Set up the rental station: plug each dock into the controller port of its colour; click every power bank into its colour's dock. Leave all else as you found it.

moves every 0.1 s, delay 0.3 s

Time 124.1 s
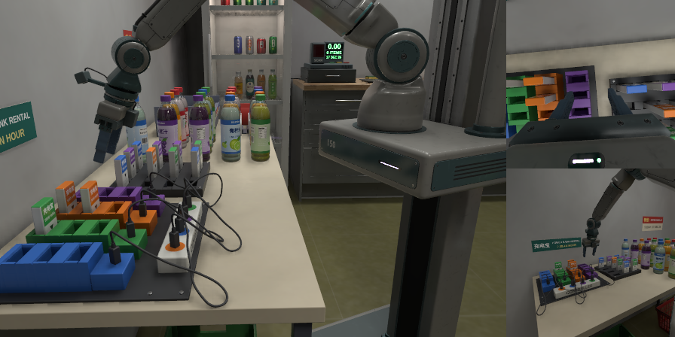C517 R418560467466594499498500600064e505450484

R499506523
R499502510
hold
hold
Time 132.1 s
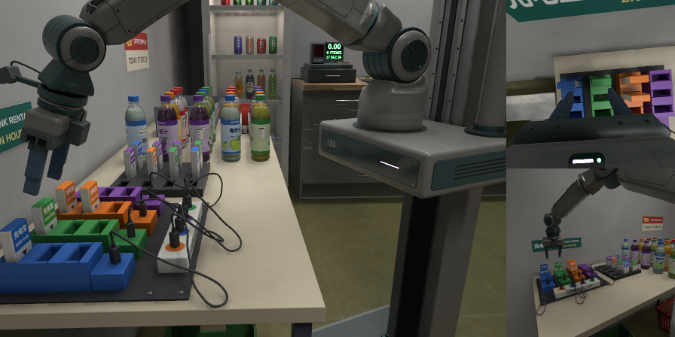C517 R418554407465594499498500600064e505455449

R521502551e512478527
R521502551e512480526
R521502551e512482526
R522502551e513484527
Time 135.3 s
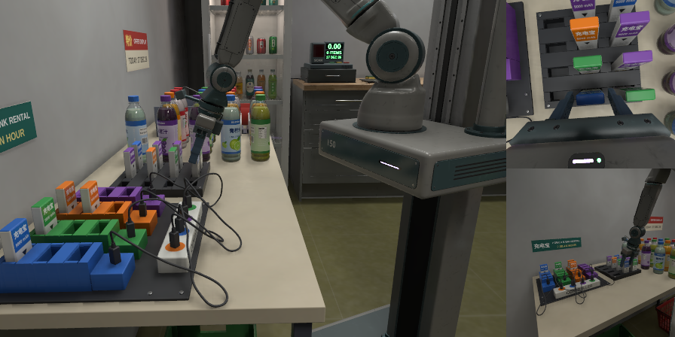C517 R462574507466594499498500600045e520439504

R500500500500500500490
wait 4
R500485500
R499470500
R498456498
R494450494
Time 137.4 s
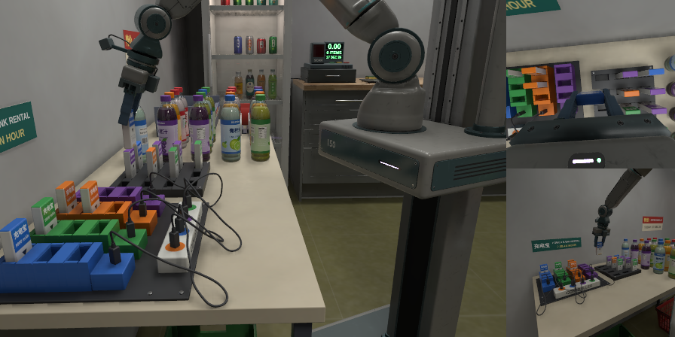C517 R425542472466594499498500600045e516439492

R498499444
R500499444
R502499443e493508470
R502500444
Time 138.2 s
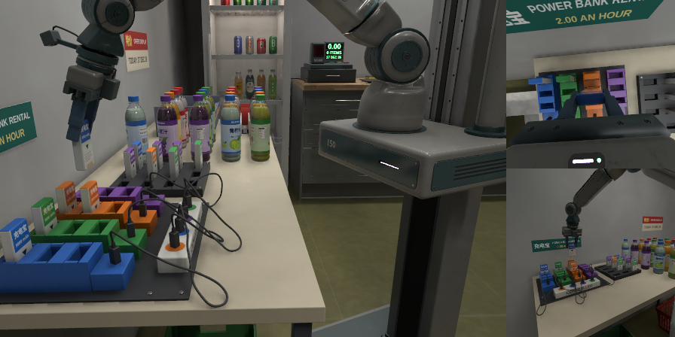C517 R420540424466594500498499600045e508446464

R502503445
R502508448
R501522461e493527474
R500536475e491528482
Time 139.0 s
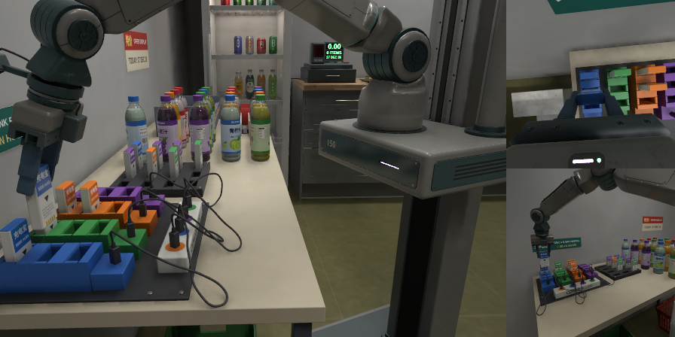C517 R421554387466594500498499600045e503465439

hold
hold
hold
R500507501
R500514500
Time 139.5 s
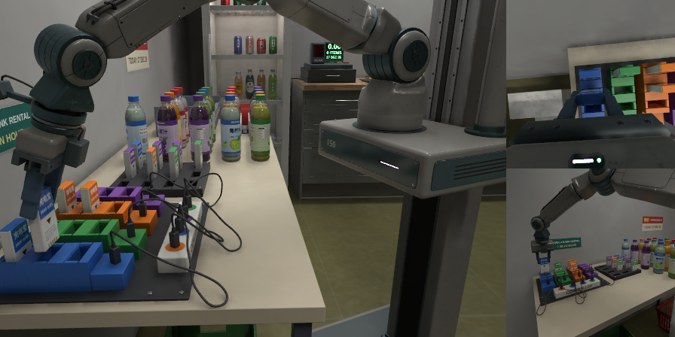C517 R421558387466594500498499600045e503467438

R500520500
R500521500
R500521500
R500521500
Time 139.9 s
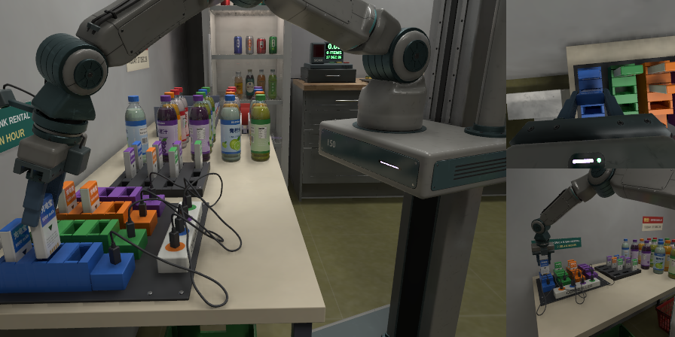C517 R421564387466594500498499600045e502470437

R500519500
R500516500
R500514500
R500513500
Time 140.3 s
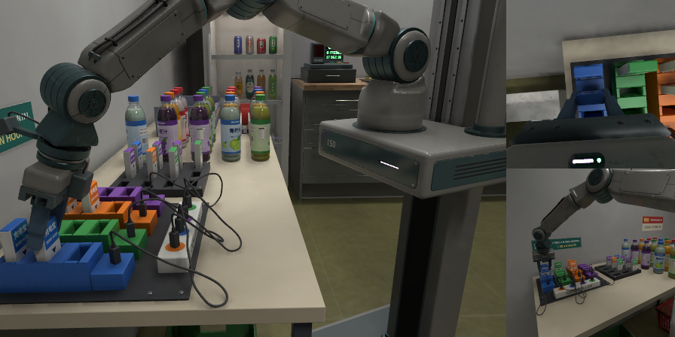C517 R421572387465594500498499600046e501474436

R500506500
R500499500
R500498500
hold
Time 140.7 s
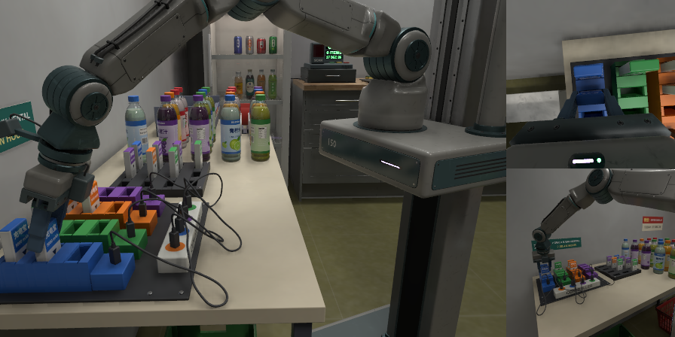C517 R421572387465594500498499600045e501474435

hold
R500498501500500499519
hold
hold
hold
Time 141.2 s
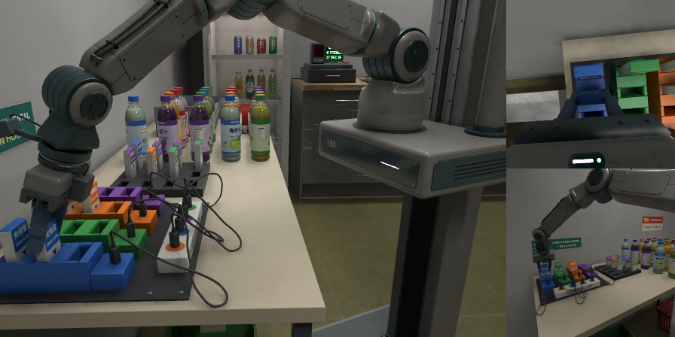C517 R421572387465594500498499600045e501474436

R500493500
R500479500
R502472507e504480511
R505475520e504473519
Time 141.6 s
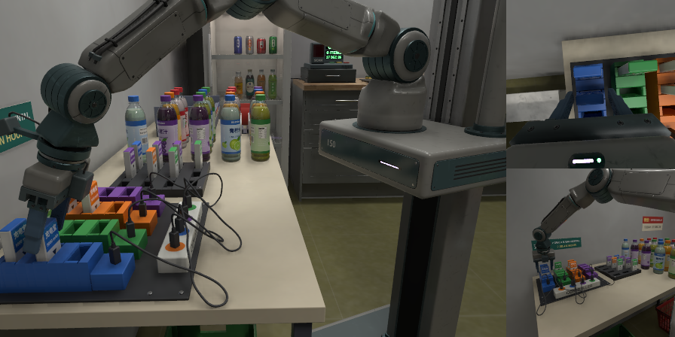C517 R421571387466594500498499600064e501473436

R507483535e505469525
R509489547e507467530
R511494553e507469533
R511497555e507473533
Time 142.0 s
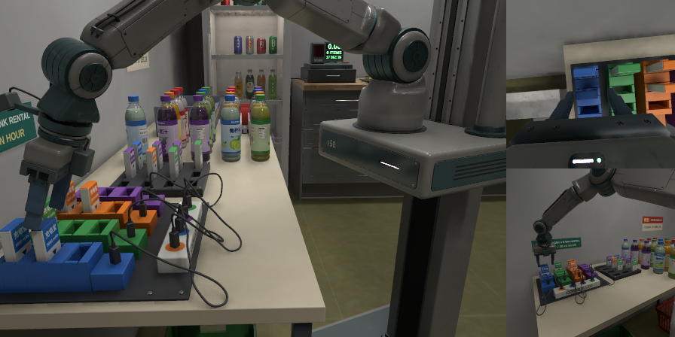C517 R422561392466594500498500600064e503462443

R511500555e508477531
R511501555e508480530
R511501556e508482530
R511501556e508484530
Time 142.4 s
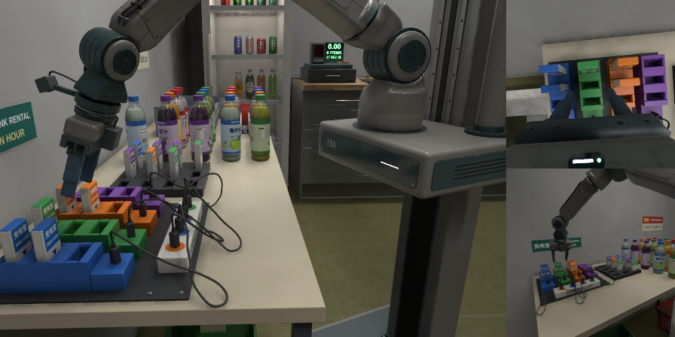C517 R427558415466594500498500600064e506450457

R512501555e509486531
R512501554e509488531
R511501555e509490532
R511501555e509491533
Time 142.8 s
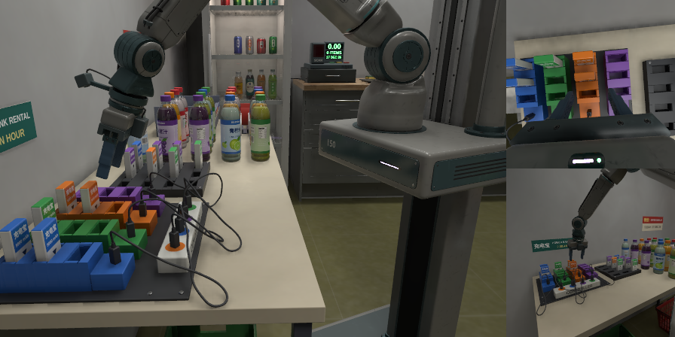C517 R432559439466594500498500600064e510443470

R511501555e510493533
R511500555e511494534
R511501555e511497536
R511503555e512499537
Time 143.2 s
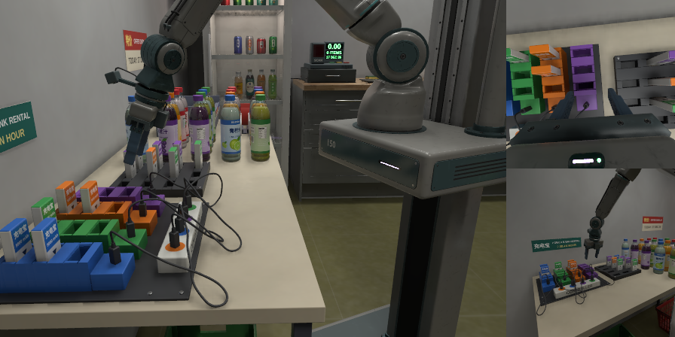C517 R438559463466594499498500600064e514439485

R511505555e512502537
R511506554e512504538
R510506548e511505535
R508506539e509505528
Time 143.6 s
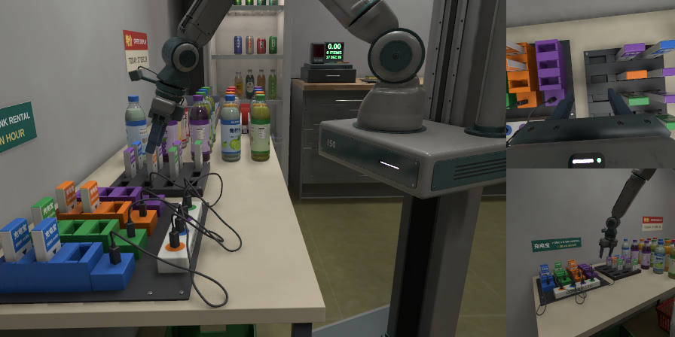C517 R443560487466594499498500600064e520438501

R505504524e506504517
R502502510e502502507
Re500500501
hold
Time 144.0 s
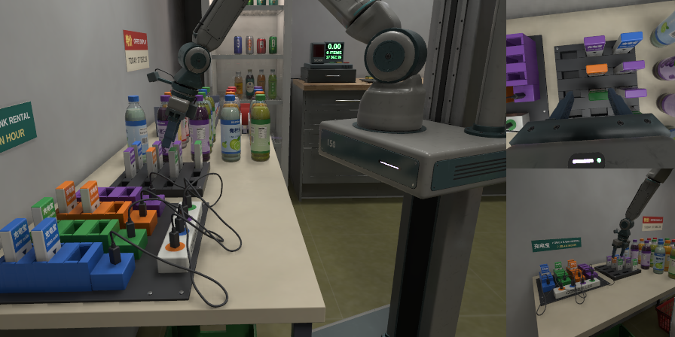C517 R447563506466594499498500600064e524440513

hold
R500512500
R500523499
R500526499
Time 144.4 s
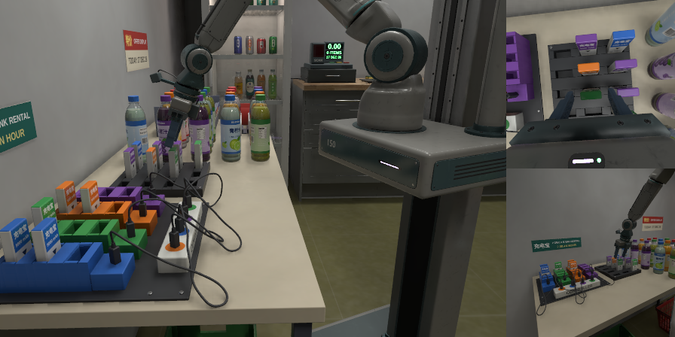C517 R447563507466594499498500600064e523440513

R500522500
R501513501
R500505500
hold
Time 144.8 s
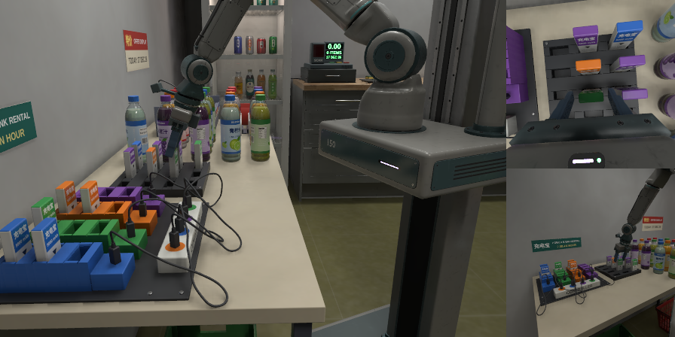C517 R447572507466594499498500600064e517445511

R500499500500500500460
R500500500500500500460
R500500500500500500460
R500500500500500500490
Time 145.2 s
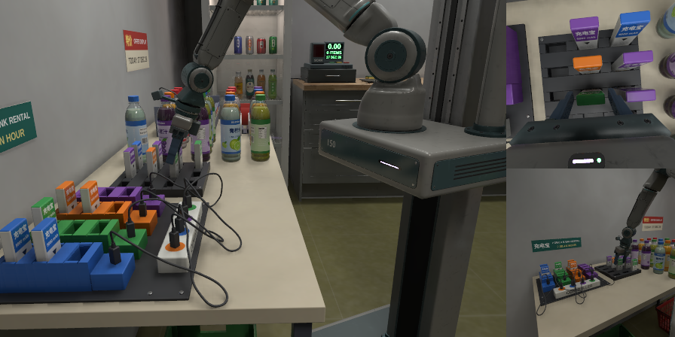C517 R447574507466594499498500600064e516446510

R500500500500500500490
R500500500500500500490
hold
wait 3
R500486500
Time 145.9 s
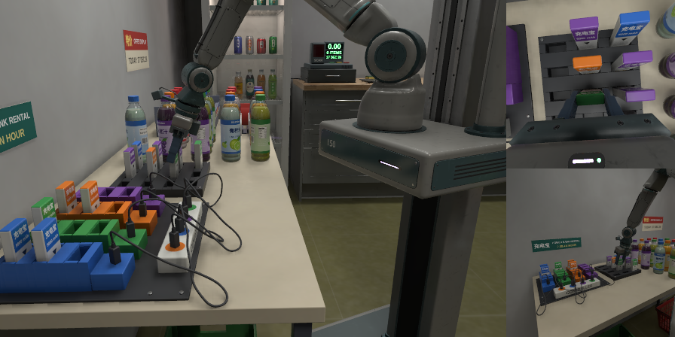C517 R447574507466594499498500600045e516446511

R500470500
R499455498
R495450493
R486457481e514486496
R477470469e498495487
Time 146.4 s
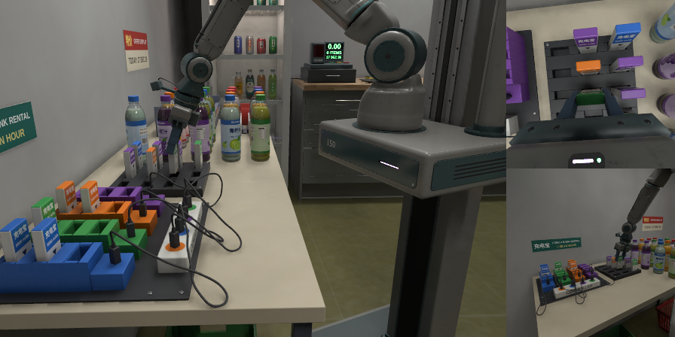C517 R447563507466594499498500600045e523440512

R470483459e485503480
R467490455e478508476
R467493454e476510475
R469494453e477512474
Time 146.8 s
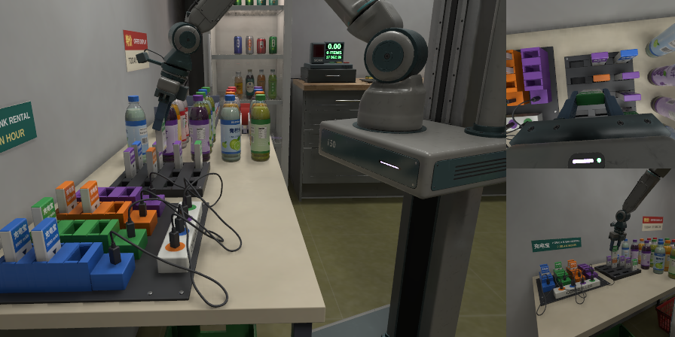C517 R438549495467594499498500600045e524437508

R474495451e480511472
R480496448e482510470
R486496446e485507469
R492497445e488506468
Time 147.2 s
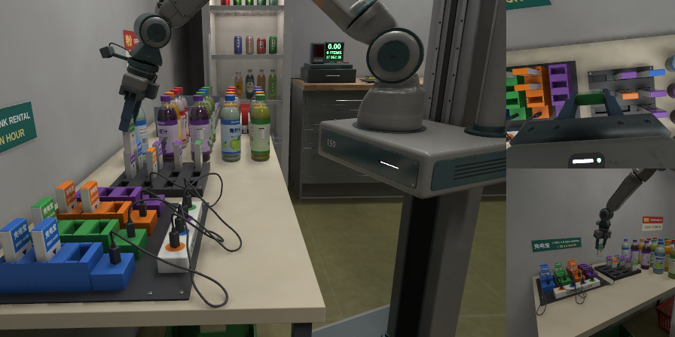C517 R424546474467594499498500600045e514442496

R497498444e491505467
R501500443e493505466
R502500443e494506466
R502499444e494508467
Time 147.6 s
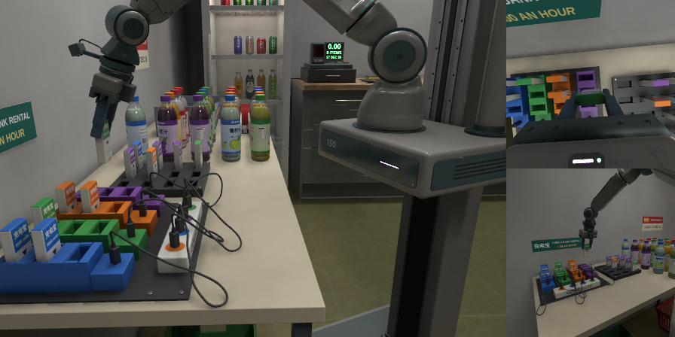C517 R420545450466594500498500600045e508445482

R502499444e494510467
R502502445e494513467
R501513452
R501524462
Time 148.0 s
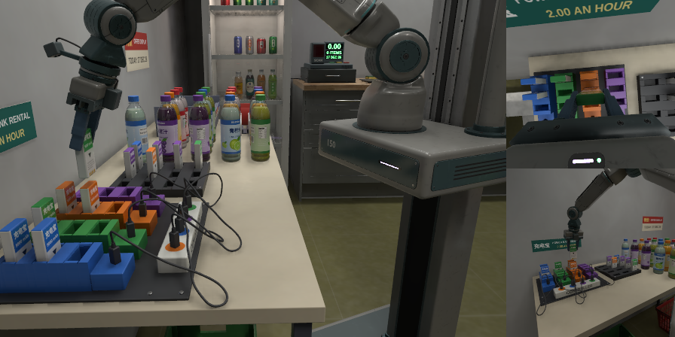C517 R420545426466594500498500600045e506449467

R501529477
R501527491
R500516499
R500506501
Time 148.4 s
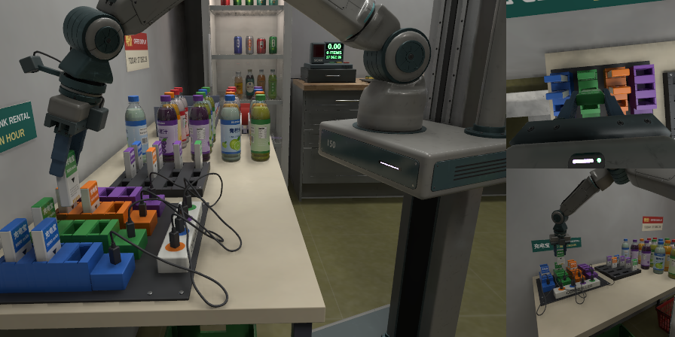C517 R421554409466594500498499600045e502457456

hold
R500499500
hold
hold
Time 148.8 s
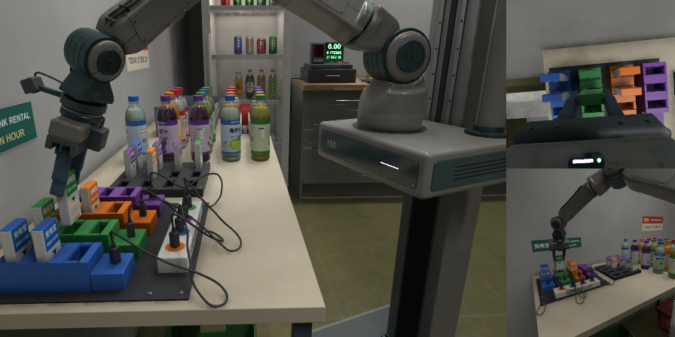C517 R421559409466594500498500600045e501459454

R500507500
R500514500
R500519500
R500521500
R500522500
R501522500
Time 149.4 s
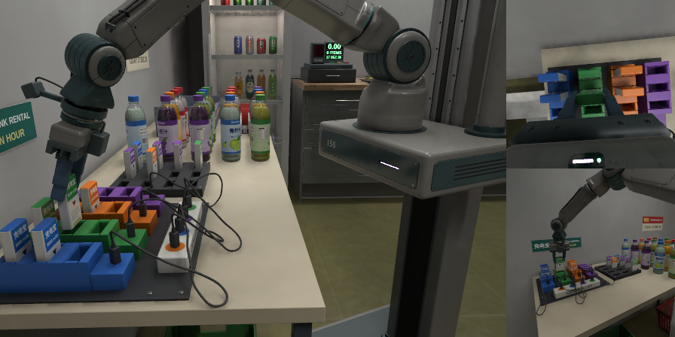C517 R421563409466594500498500600046e500462453

R501519500e495511498
R500515500e495511499
R500514500e496509499
R500513500
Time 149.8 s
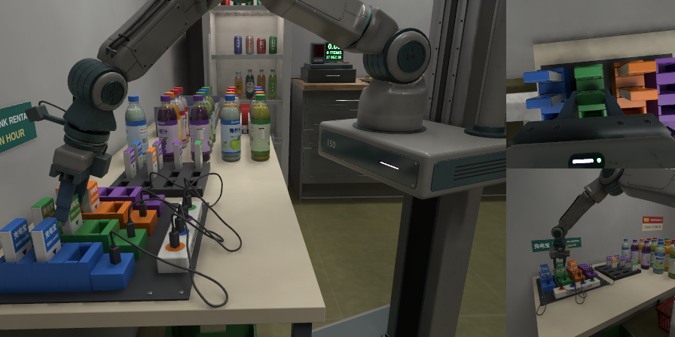C517 R421572408466594500498500600046e498466452

R500506500
R500500500
R500498500
hold
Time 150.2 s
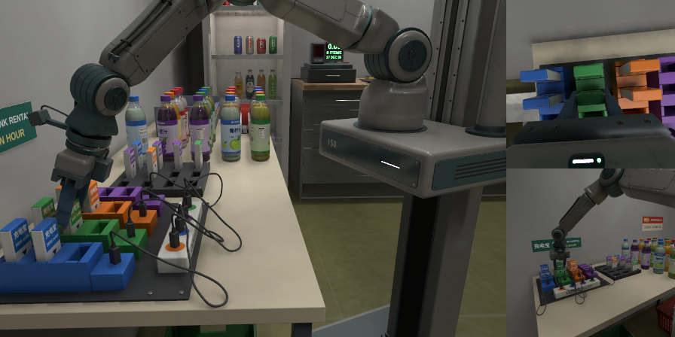C517 R421572408465594500498500600045e498466452

hold
R500498500500500499519
hold
hold
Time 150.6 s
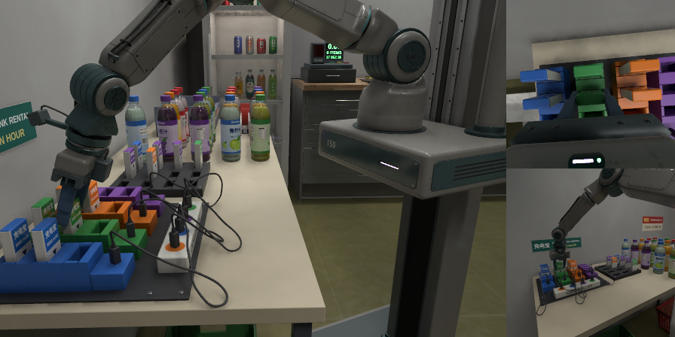C517 R421572408465594500498500600045e498466452

hold
R500493500
R500479501
R501472508
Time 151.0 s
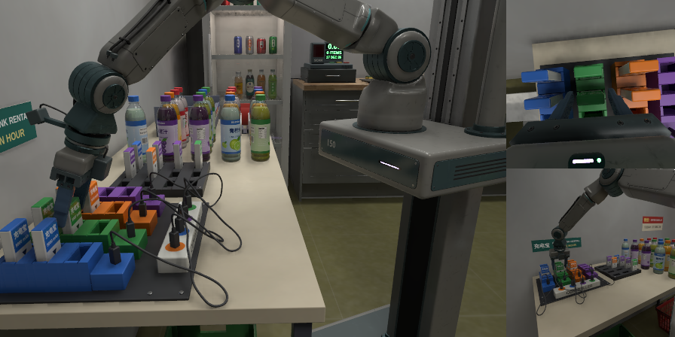C517 R421571408466594500498500600064e498466452

R503475519
R504482533
R505489546
R505495554e507482535
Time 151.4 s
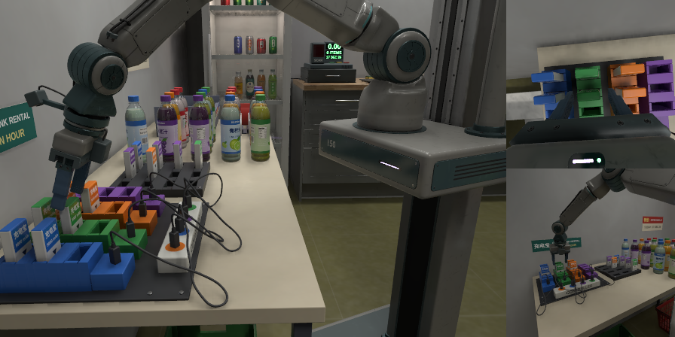C517 R421562412466594500498500600064e501459456

R506499557e506485536
R506501557e507487535
R506501557e508489534
R506501556e508491534
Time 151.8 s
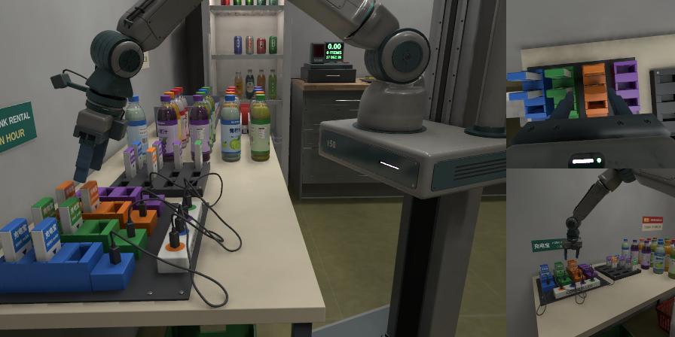C517 R424559434466594500498500600064e504451470

R505501556e509493534
R506501556e509495535
R506501556e510496536
R506501557e511498536
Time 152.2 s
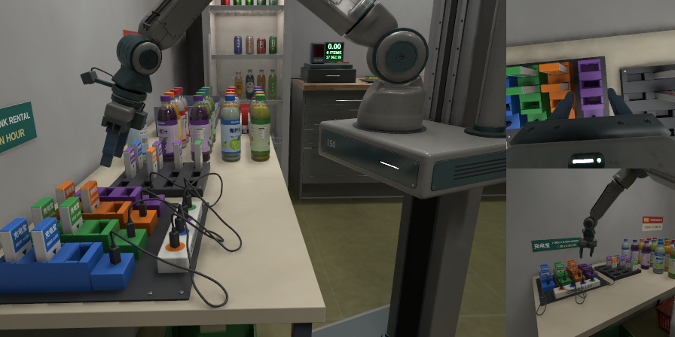C517 R427559459466594499498500600064e508446485

R506502557e511501536
R506503556e511503536
R506506556e511506536
R505507549e510508532
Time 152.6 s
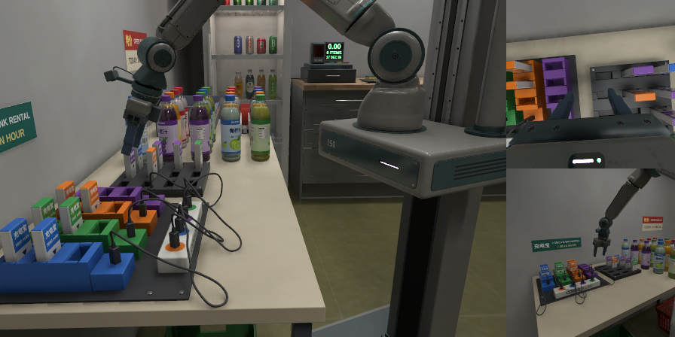C517 R430560483466594499498500600064e512446501

R504507539e508508526
R502505524e505505516
R501502511e502502507
Re500500501
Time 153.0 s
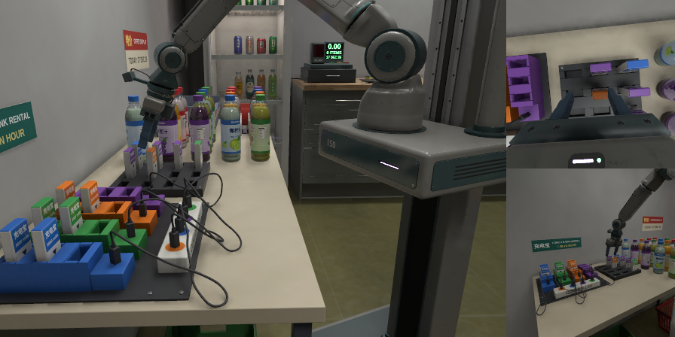C517 R432562504466594499498500600064e517449515

hold
hold
hold
R500511499
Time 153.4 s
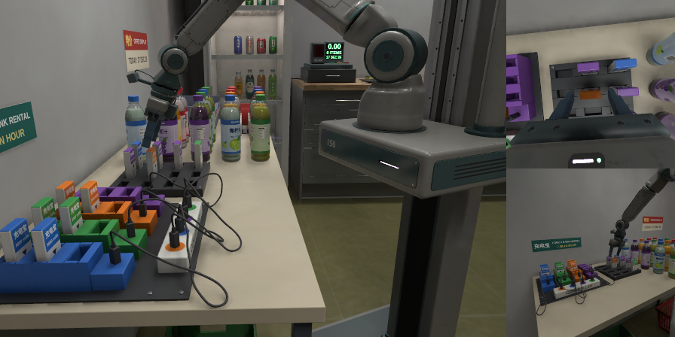C517 R432563507466594499498500600064e517449516

R500523499
R499527499
R500523500500500501500
R501513500
hold
